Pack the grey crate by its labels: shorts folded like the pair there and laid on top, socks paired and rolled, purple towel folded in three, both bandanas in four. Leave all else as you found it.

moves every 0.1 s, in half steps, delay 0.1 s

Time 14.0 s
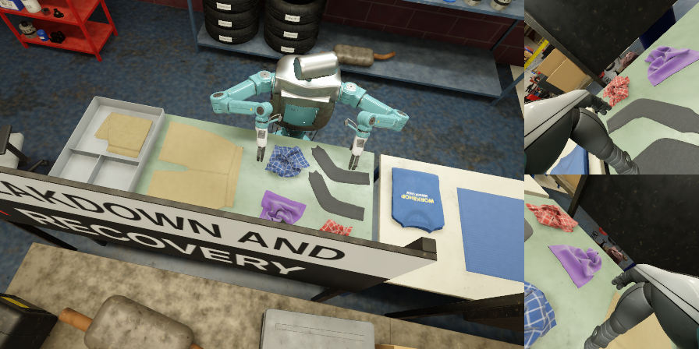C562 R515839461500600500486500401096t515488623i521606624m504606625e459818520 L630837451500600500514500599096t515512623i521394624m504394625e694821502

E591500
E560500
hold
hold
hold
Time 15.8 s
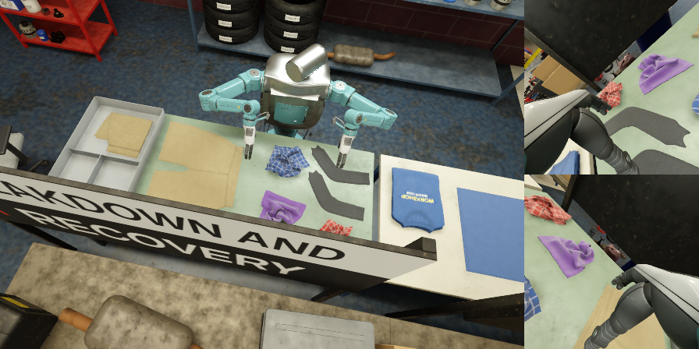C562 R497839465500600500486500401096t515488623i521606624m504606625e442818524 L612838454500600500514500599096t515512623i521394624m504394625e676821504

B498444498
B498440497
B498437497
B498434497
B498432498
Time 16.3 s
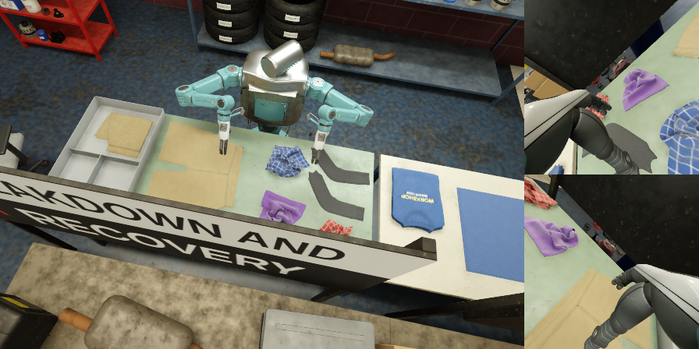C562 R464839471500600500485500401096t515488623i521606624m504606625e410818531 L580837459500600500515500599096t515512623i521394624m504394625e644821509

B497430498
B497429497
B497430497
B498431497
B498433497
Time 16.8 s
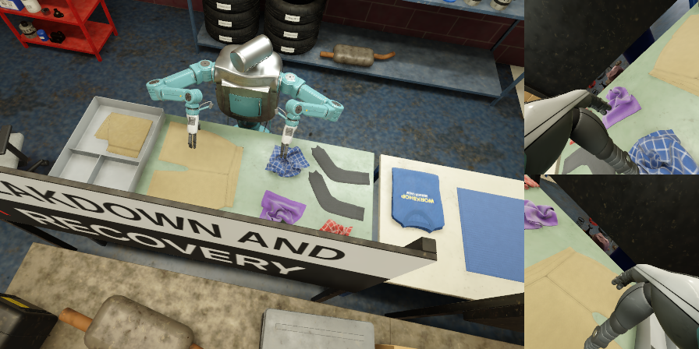C562 R425839479500600500484500401096t515488623i521606624m504606625e371818539 L540837467500600500516500599096t515512623i521394624m504394625e605821515

B498435497
B498437497
B498441498
B498446498
B498450498
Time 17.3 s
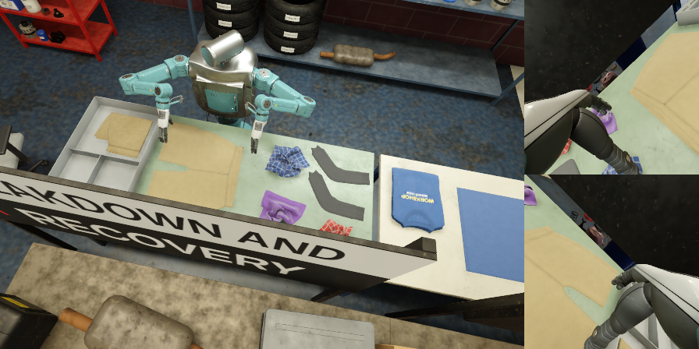C562 R388839487500600500483500401096t515488623i521606624m504606625e335818548 L503837473501600500517500598096t515512623i521394624m504394625e569821521

B498455498
B499462498
B499468499
B499474499
B499481499
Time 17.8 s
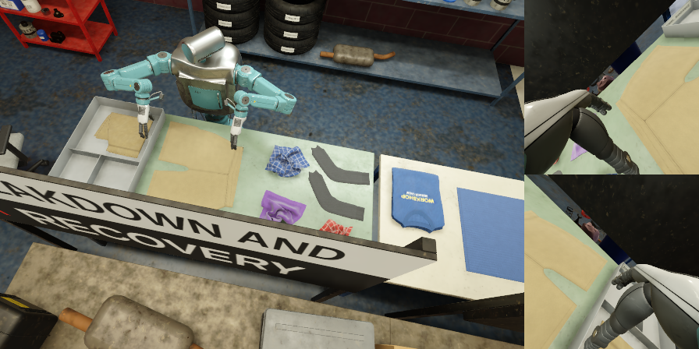C562 R365839492500600500482500402096t515488623i521606624m504606625e312818554 L479837478501600500518500598096t515512623i521394624m504394625e545821525

B500488499
hold
hold
hold
hold
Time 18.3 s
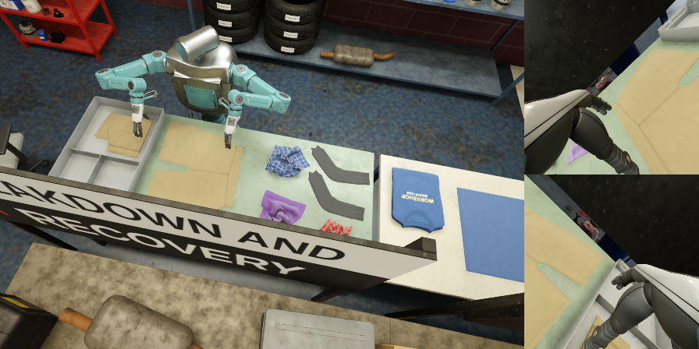C562 R359839494500600500482500402096t515488623i521606624m504606625e306818555 L474838479501600500518500598096t515512623i521394624m504394625e540821526

hold
hold
hold
E495500
E477501
E450502
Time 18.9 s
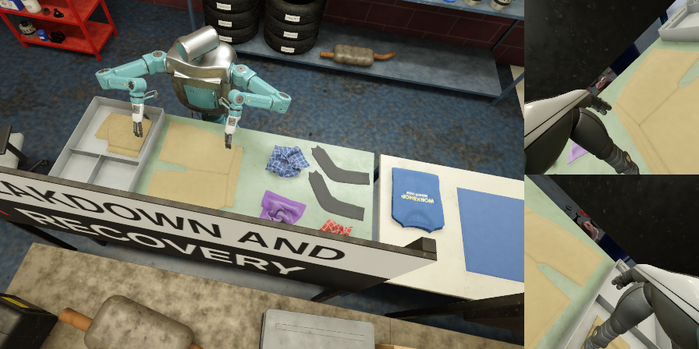C562 R359839494500600500482500402096t515488623i521606624m504606625e306818555 L474837479500600500518500598096t515512623i521394624m504394625e540821526

E419503
E390504
E366505
E351505
E345505
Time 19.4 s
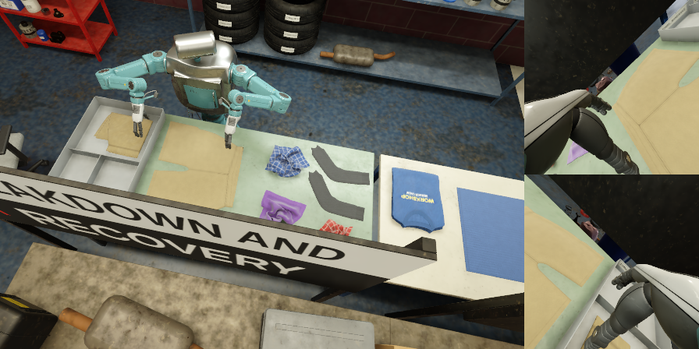C562 R359839494500600500482500402096t515488623i521606624m504606625e306818555 L474837479500600500518500598096t515512623i521394624m504394625e540821526

E349505
E361505
E382504
E410503
E443502
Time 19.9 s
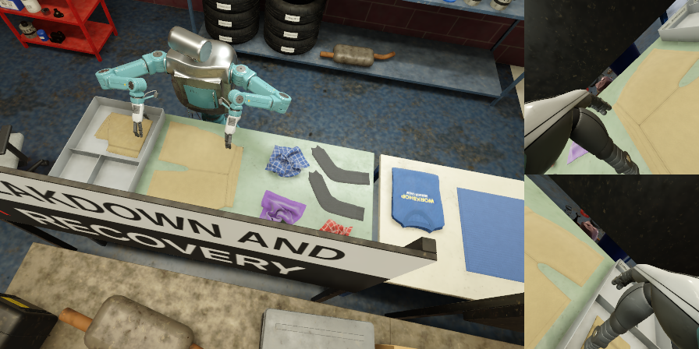C562 R359839494500600500482500402096t515488623i521606624m504606625e306818555 L474837479500600500518500598096t515512623i521394624m504394625e540821526

hold
hold
hold
hold
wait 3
R500494500 L500492500
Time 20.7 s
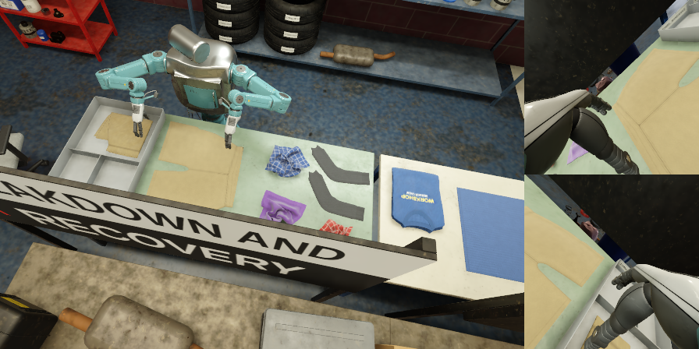C562 R359839494500600500482500402096t515488623i521606624m504606625e306818555 L474837479500600500518500598096t515512623i521394624m504394625e540821526

R500478503e507502496 L500478503e492498497
R501460504e514496495 L500462503e487490498
R501448504499500501500e517482498 L501450504e487476501
R501444501e517474498 L501444501e486470499
R500446497500500500500e517472498 L499446499499500499500e486468499
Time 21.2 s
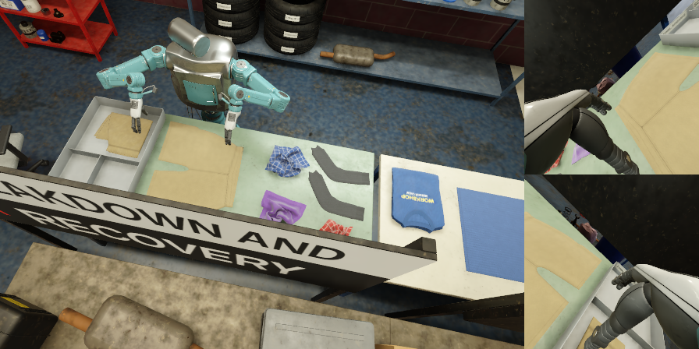C562 R359830495500600499482499402096t515488623i521606624m504606625e308816554 L474828480500600500518500598096t515512623i521394624m504394625e537818525

R500450497e516472499 L499450499e486468499
R500456500e513472502 L500454500e489470502
R500458500e513472502 L500458500e490470504
R499462499e514476501 L500462497e490472504
R500470497e514482501 L500470497501500501500e490478504
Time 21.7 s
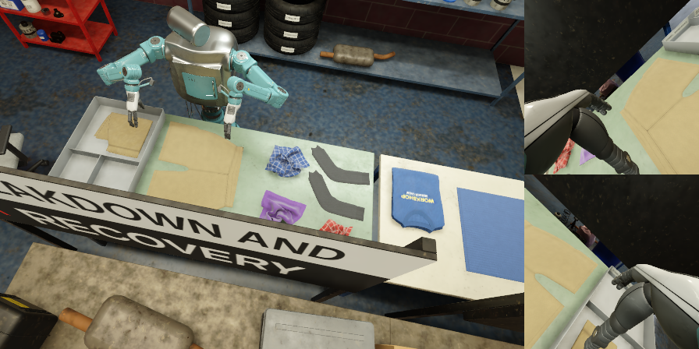C562 R359817494500600500482500402096t515488623i521606624m504606625e312808554 L474815479501600500518500598096t515512623i521394624m504394625e534810526

R500484497e514494501 L500484497e490490504
Re510504499 Le492500500
hold
R499500499
hold
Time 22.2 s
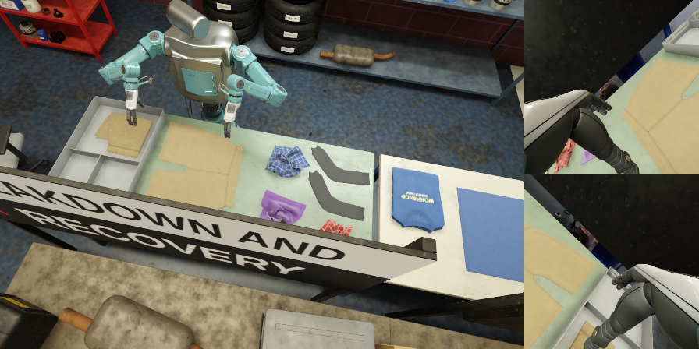C562 R359814494500600500482500402096t515488623i521606624m504606625e315807554 L474813479500600500518500598096t515512623i521394624m504394625e532808526

hold
E502501
E519505
E548513
E579521
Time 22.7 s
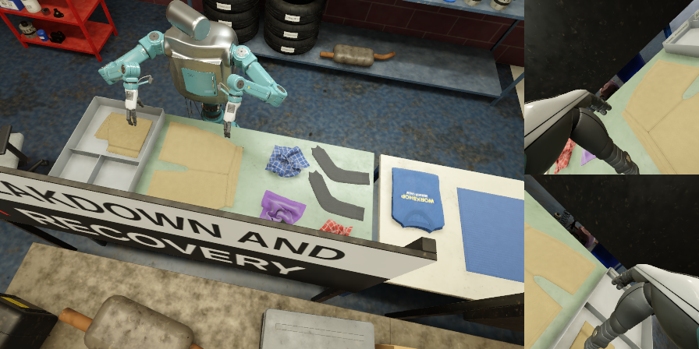C562 R359814494500600500482500402096t515488623i521606624m504606625e315807554 L474813479500600500518500598096t515512623i521394624m504394625e532808526

E598527
E598527
R500500500502500499500 E577521
hold
hold
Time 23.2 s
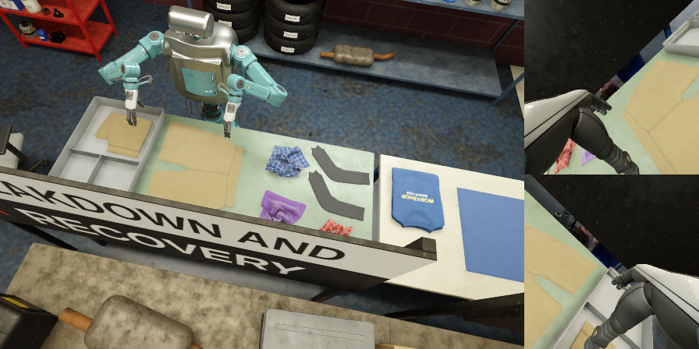C562 R359814494500600500482500402096t515488623i521606624m504606625e315807554 L474812479500600500518500598096t515512623i521394624m504394625e532808526

hold
hold
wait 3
B502501502
B511504510
B525509523
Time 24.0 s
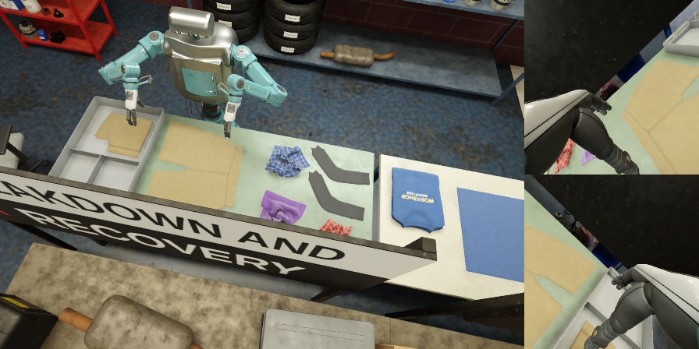C562 R359814493500600500482500402096t515488623i521606624m504606625e315807554 L474812479500600500518500598096t515512623i521394624m504394625e532808526

B538515536
B547519544
B552520548
B552520549
B548518545
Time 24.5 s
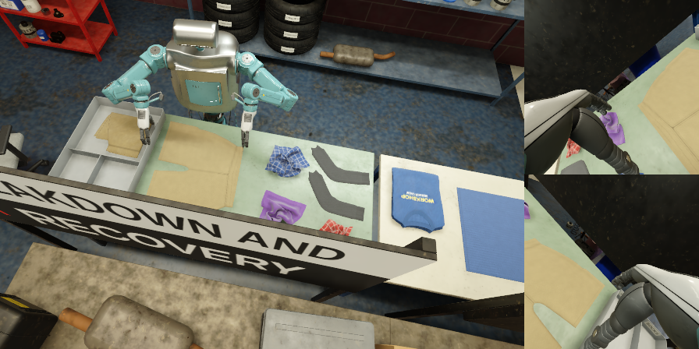C562 R381814463500600500496500400096t515488623i521606624m504606625e329807517 L497813464500600500504500600096t515512623i521394624m504394625e548808519

L500500500 B539515537
B527511526
B512505513
hold
hold
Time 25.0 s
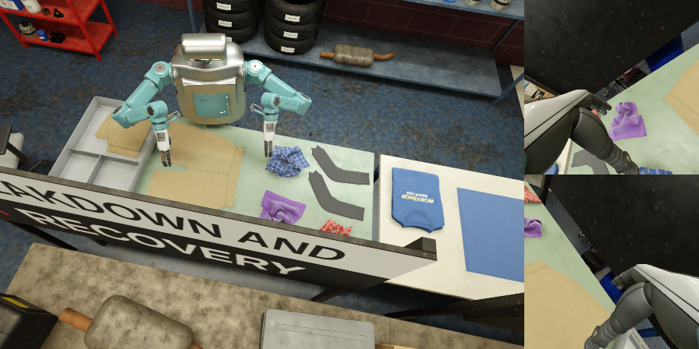C562 R405814437500600501508501400096t515488623i521606624m504606625e346807485 L520813453500600500492499600096t515512623i521394624m504394625e563808514

hold
hold
hold
hold
R487508491500502500500t500501500i500499500m500499500e485496507 L487508489500502500500t500499500i500501500m500501500e498496498
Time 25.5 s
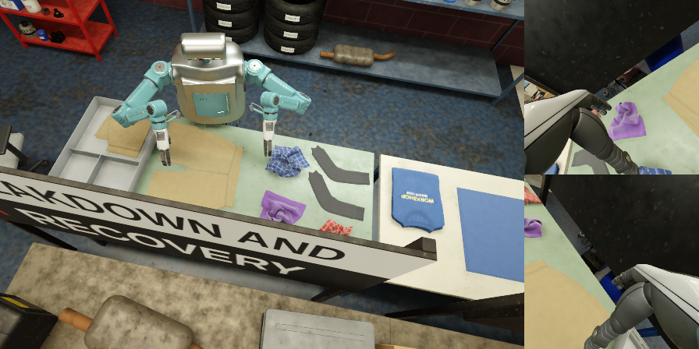C562 R404814439500600500508500400096t515488623i521606624m504606625e346807486 L519813454500600500492500600096t515512623i521394624m504394625e562808515

R475520478500504500500t500505501i500497501m500498500e473494516 L476522474500504500500t500495501i500503501m500502500e493494489
R458534465500506500500t500517504i500489503m500493501e469504520 L461536461500506500500t500483504i500511503m500507501e481504479
R449542458500506500500t500505501i500495501m500496500e470516522 L451544452500506500500t500495501i500505501m500504500
R445548456500506500500i500497500m500496500 L448550448500506500500i500503500m500505500
R447552456500508500500t500500499i500501500m500500499 L447552450498508500500t500499500i500501500m500501500
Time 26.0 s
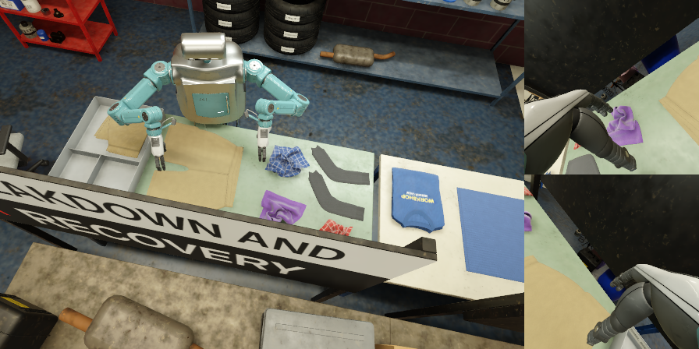C562 R396820432500600500504500400085t515499626i521597627m504601626e340808489 L511819446500600501496499600085t515501626i521403627m504399626e559808510

R449554458500508500500t500515501i500491501m500495500 L451556452498508500500t500484501i500509501m500505500
R453556461498508500500t500502500i500497500m500496500 L453558455500508500500t500498500i500503500
R455556461498508500500t500501499i500500499m500495500 L453558457500508500500t500501499m500504500
R457558461500508500500t500497499i500501499m500495500 L455560459498508500500t500505499i500499499m500505500
R458560463500508500500t500501499i500499499m500495500 L457562461498508502500t500501499i500501499
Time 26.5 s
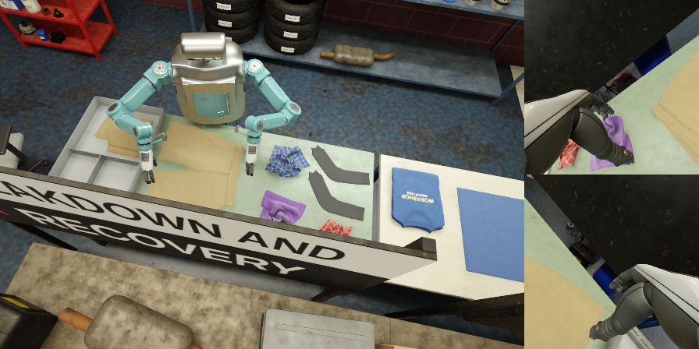C562 R383834421501600500497500400078t515502625i521594626m504596625e336814494 L498834434500600501503499600077t515498626i521406626m504404626e549815502

R462562465498508500500t500503499i500495499m500495500 L458562463498508502500t500496499i500505499m500505499
R464562465498508502500t500503500m500495500 L460562465498506500500t500498500i500503500m500505500
R466564466500508502500t500505500i500495500m500495500 L462564469500506500500t500495500i500505500m500505500
R470564468500508500500t500506500i500494500m500495500 L464566471500508500500t500496500i500506500m500505500
R472566468498506500500i500494500m500495500 L466568472498508500500t500494500i500504500m500505500
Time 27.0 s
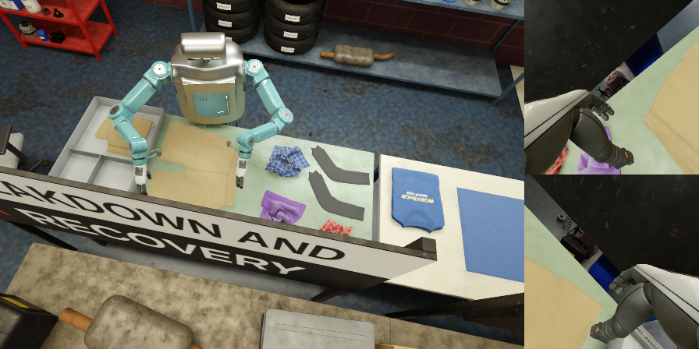C562 R373851412500600501490501401069t515505624i521590625m504589625e336819495 L487850424500600500510500600070t515496625i521411625m504412625e539822498

R474568470498504500500t500504500i500495500m500495500 L468568474t500497500i500505500m500505500
R474570472t500504500i500497500m500498500e510516497 L468570476t500497500i500505500m500505500e469522492
R478572472500502500500t501516499i500490500m500495499 L469574478500502500500t500497500
R480574473t500503500i500496500m500496500 L471576480t500497500i500504500m500503500
R482578475t500506500i500494500m500496500 L473578482t500496500
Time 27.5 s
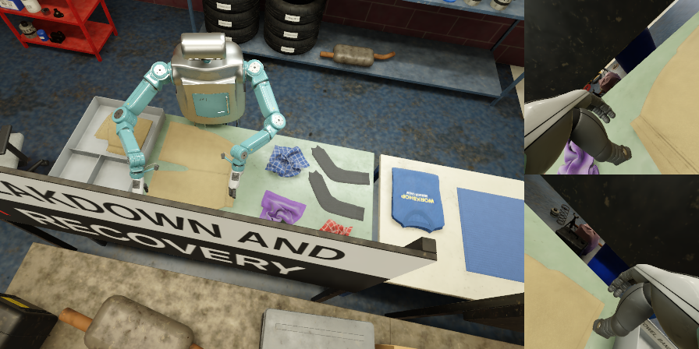C562 R366869404500600500486500401052t515514624i521581625m504582625e339825494 L479869417500600500514500599056t515490625i521419625m504419625e530829496

R483578479t499496500i500501500 L477576482t500496500i500502500m500502500
R487564483 L483566487i500503500
R491548487t500497500 L487548491t500489499i500508499m500505499
R496524494 L492524497t500499500i501500500m500501500
R500508498 Li500498500
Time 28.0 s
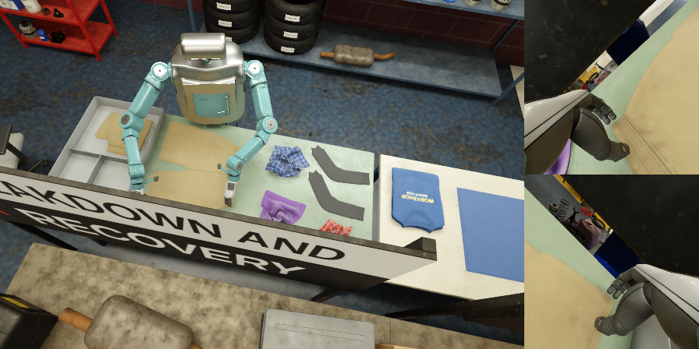C562 R362887398500600501486501401048t515516624i521578625m504579625e346831492 L473887413500600500514500599046t515484625i521424625m504422625e521835496

L500500500
hold
Li500499500m500499500
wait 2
R500504500 L500504502
R500512500 L502512502
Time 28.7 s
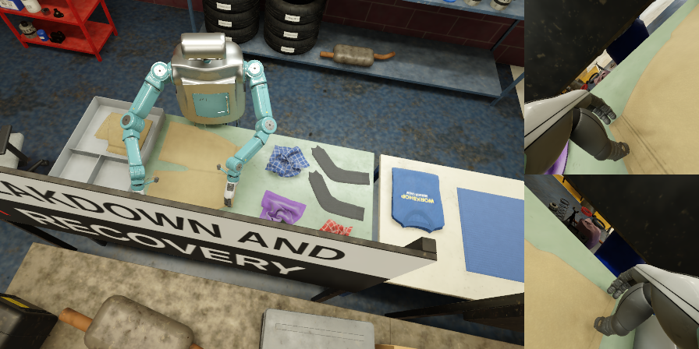C562 R362888398500600500486500401048t515515624i521578625m504579625e347831492 L473888413500600500514500599048t515485625i521422625m504422625e520835496

R500520500 L502520502
R500522500 L502522504
R500518500 L500518504
R500512500 L500512502
R500508500 L500510500
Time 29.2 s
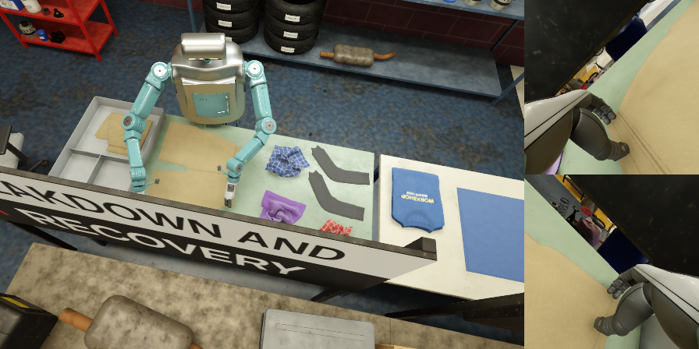C562 R362892398500600500486500401048t515515624i521578625m504579625e348832492 L473892414500600500514500599048t515485625i521422625m504421625e520837497

R500508500 L500508500
L500510500
R500508500
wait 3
Lt500499499
Lm499500501
Rt500500501m499500501
hold
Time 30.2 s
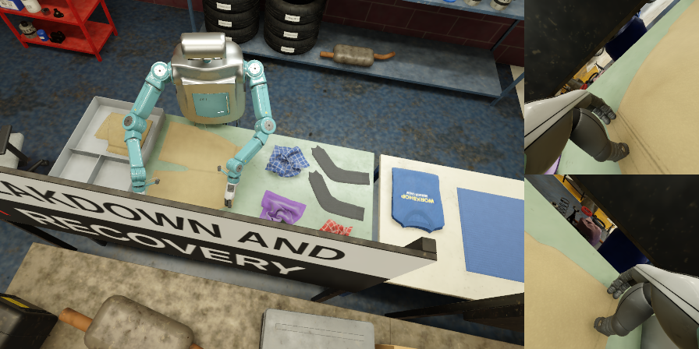C562 R362893398500600500486500401048t515515624i521578625m504578625e349833492 L473893414500600500514500599048t515485624i521422625m504422625e519838497

hold
R500510502t501505500i500497500m500499500 L502508502t501496500i500502500m500501500
R500508504t501514498i500491499m501495499 L502508504t501486499i500509499m500505499
R500508506t502526494i500484497m501491498 L502510506t502474495i500516497m501509498
R500508506t503535489i499478495m501487497 L502508506t503465490i499523495m501513497
R500508506t503529489i499481495m500488497 L504508506t503470489i499520494m500512497
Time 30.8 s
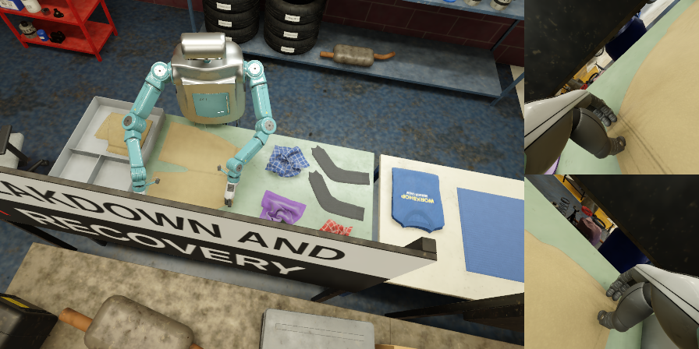C562 R362893399500600500486500401022t516532622i521567624m504571624e348833492 L473893415500600499514501599022t516468622i521433624m504429624e520838497

R500504506t501513496i500489498m500492499 Lt501485495i500513497m500509499
R500504506t500502500i500495499 L504506506t500496500i500507499
R500506506t499498502i500497500m500499501 L502508506t499501502i500505500m500502501
R500508506t499496502i500498500m500499501 L502508506t499501502i500504500m500502501
R498508506t498494503i500499501 L504510506t499503502i500503500
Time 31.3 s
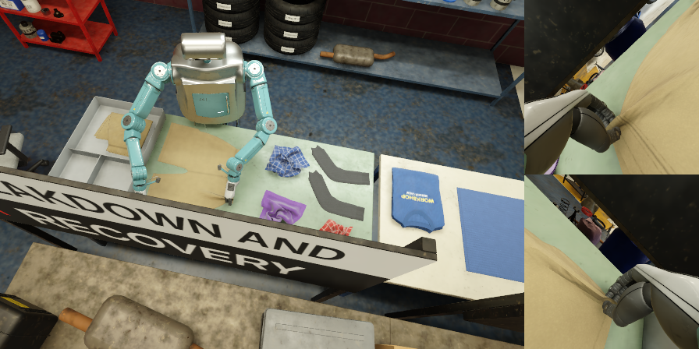C562 R363893400500600500486500401003t517543620i521560623m504562623e347833494 L473893416500600499514501599004t517458620i521440623m504438623e521839498

R500510506t499497502i500498500m500499501 L504510506t499503501i500502500m500502501
R499510508t499498502i500499501 L503510508t499503502i500501501m500501501
R499510508t500506499i500495499m500497500 L503510508t500498500i500504500m500502500
R499510508t501511496i500492497m500495499 L503512508t501491497i500508498m500504499
R499510508t502520491i500486494m500492497 L504512506t502482492i499514494m500508497
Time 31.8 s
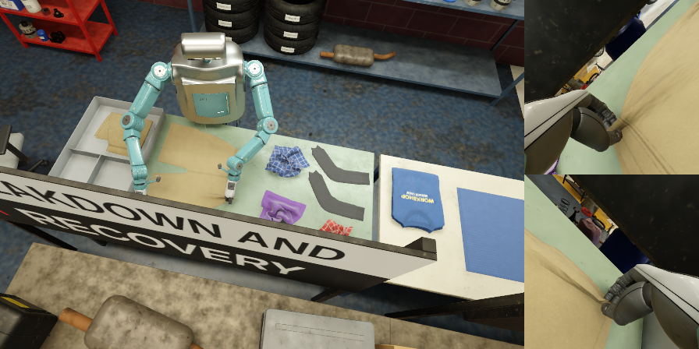C562 R363893401500600499486499401003t517541622i521558624m504560624e346834495 L473893417500600499514501599005t516461622i521442624m504440624e522839499

R499510508t502520490i499485494m500492497 L503510508t502481491i499514494m500508497
R499510508t502523488i499483493m500492497 L503510508t503476488i499517492m500509496
R499510508t502524488i499482493m500492497 L503510508t503475487i500518492m501509496
R497510508t502525487i499481492m500492497 L503510508t503474487i500519491m501510496
R499510508i498481492m501491497
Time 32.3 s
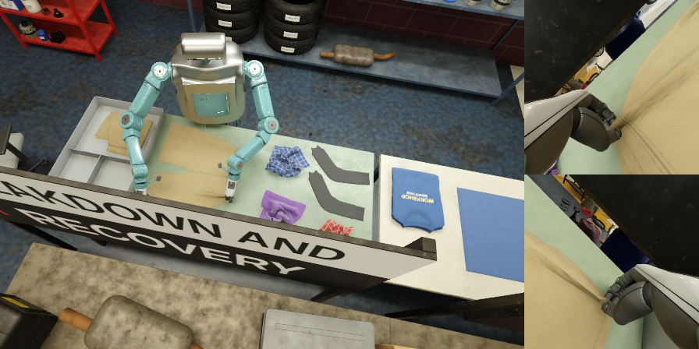C562 R363893403500600499486499401001t517542622i522557624m504557623e344834496 L474893418500600499514501599001t517459622i523443624m504442623e523840499

Rt502526486i499480491 L502510506i495518492
Rm501492497 Lt501473487
Rm500492497 Lt501473486m500509496
Rt504527486 L504510500i498520491
Li500521491
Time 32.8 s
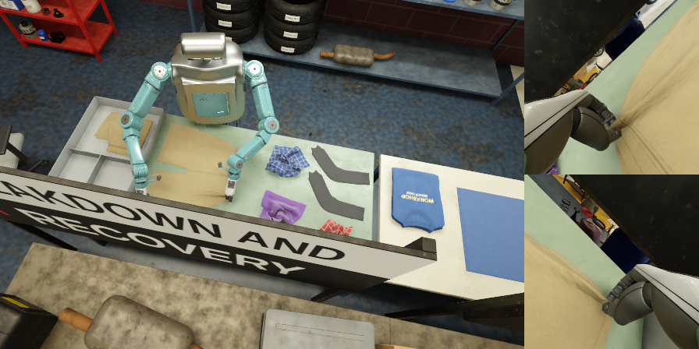C562 R363893403500600499486499401000t516542622i516558624m504555623e344834496 L473893419500600499514501599000t516459622i520443624m504444623e524840500

R496508502
Ri503479491 Lt502472486m500509496
R498508502
Rm501492496 Lt503472486m500509497
Rt500528486m501491496 Li497521491
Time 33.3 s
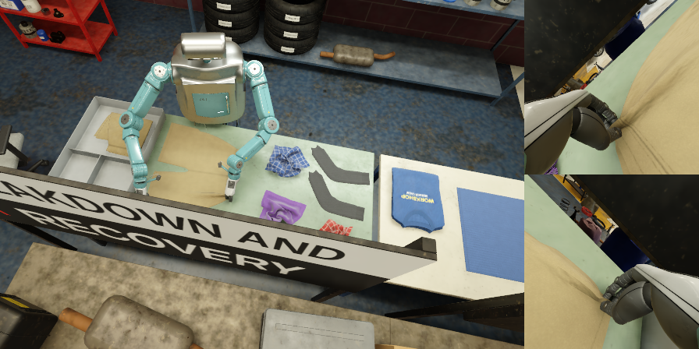C562 R363893403500600499486500401000t520541622i525556624m504555624e344834496 L473893419500600499514501599000t517459622i523443624m504445623e524840500

Li497521490m501510496
Ri494481491 Lt503471485i497522490
Rt499529485i494480491 L504512500
hold
Rt501528485i500477490 Lm501510496
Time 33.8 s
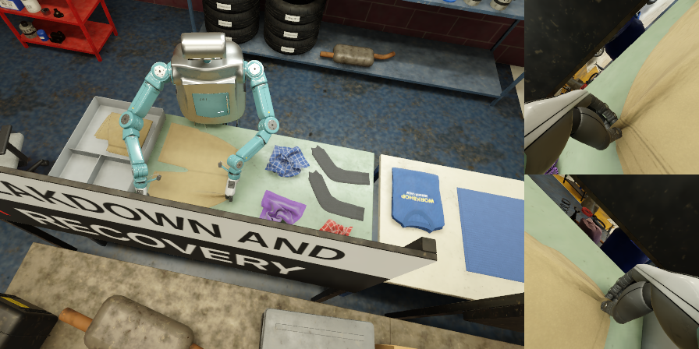C562 R363893403500600499486500401000t518542622i518558625m504553623e344834496 L473893419500600499514501599000t517459623i523444625m504445624e524840500

hold
hold
Rm500493497 Lt503470484
R500508504 L504510502m500510495
R501498510t500529485 L504506504
R503486516500500500500 L503500508500500500500
